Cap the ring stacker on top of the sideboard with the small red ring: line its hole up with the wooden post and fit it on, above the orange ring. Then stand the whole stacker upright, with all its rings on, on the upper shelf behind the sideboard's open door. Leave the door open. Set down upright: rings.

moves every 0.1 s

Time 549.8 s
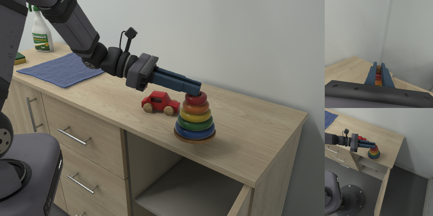C528 R521584430594527481480500402016e435508398

R460500462500506499500
R460501463500506500500
R462504465500506500500
R468512471500505500500
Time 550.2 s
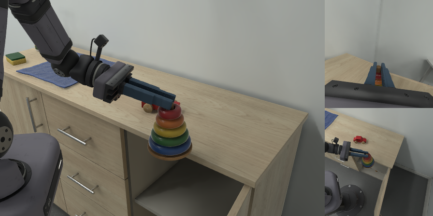C528 R505585414593527474473500404016e428503391

R475522478
R483535487
R491545495500499500500
R496551500500498500500
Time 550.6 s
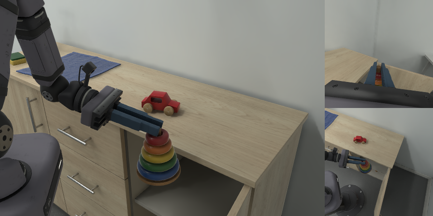C528 R499599410593526474472501404016e428508402

R498553502499498500500
R498553503499498501500
R498552503500497501500
R498552502
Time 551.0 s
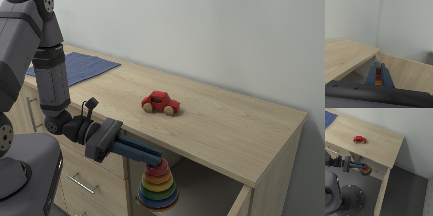C528 R498625411594526477476500403016e431527423

R498552502500498501500
R498552503500497501500
R498552503500497500500
R499552503500497500500
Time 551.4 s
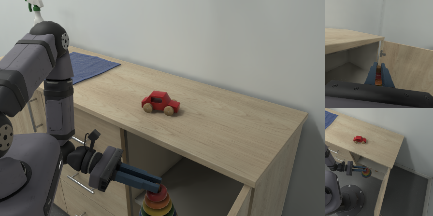C528 R497649412595526481480500402016e432552436

R500551506500496501500
R504547513500493501500
R509543521500490501500
R514534530500486501500
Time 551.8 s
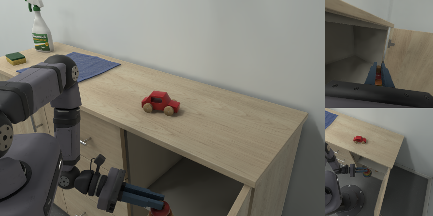C528 R500669419596526492492500400016e434574439

R518523537499484500500
R521513542499483500500
R522506543500482500500
R522502544500481500500
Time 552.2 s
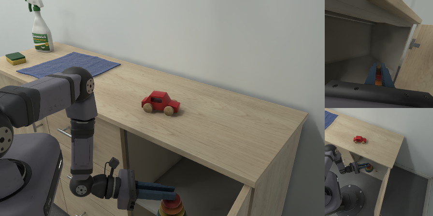C528 R509675437595526518518500402016e444581436

R521502543500481500500
R521502543500482500500
R520501540499483500500
R517501534499485499500
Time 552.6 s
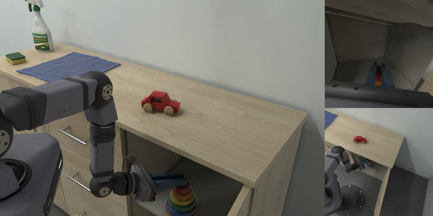C528 R518677455587527541543500410016e457581430

R513503527500489499500
R508506517500493500500
R504508509500496500500
R501506503
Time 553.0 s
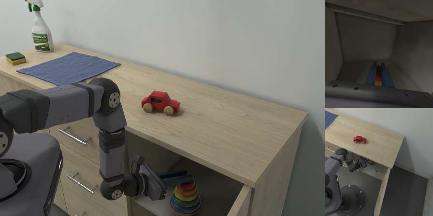C528 R520681461583527549551500414016e462585427

hold
hold
hold
R500499500
R500501500
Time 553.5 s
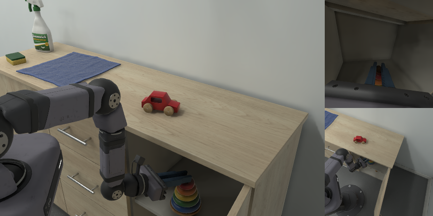C528 R521681462583527549551500414016e462585427

R500504500
R500505500
R500505499
R500504500
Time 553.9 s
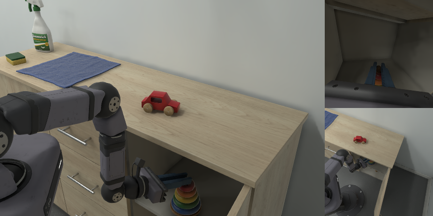C528 R521683462583527549551500414016e462587426

R500505500
R499505500
R499505500
R500499500
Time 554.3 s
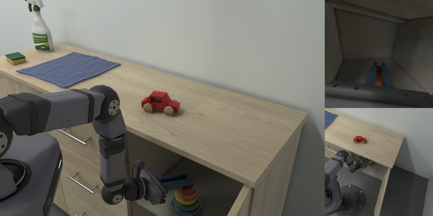C528 R521684462583526549551500414016e462589426

hold
hold
hold
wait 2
R500500500500500500528
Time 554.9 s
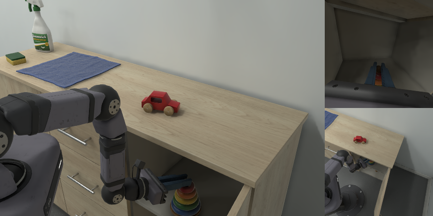C528 R521684462583527550551500414016e462589426

hold
hold
hold
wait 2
R496498498
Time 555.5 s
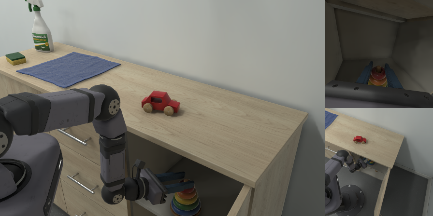C528 R521684462583527550551500414044e462589426

R491496495
R484492490
R479491484
R475491477
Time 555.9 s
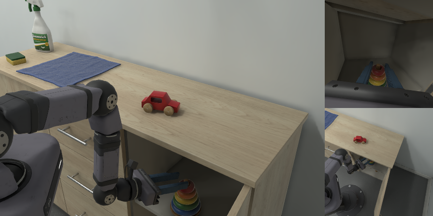C528 R514681457583527550551500414044e460586428

R473492472
R476494472
R481496476
R487498482
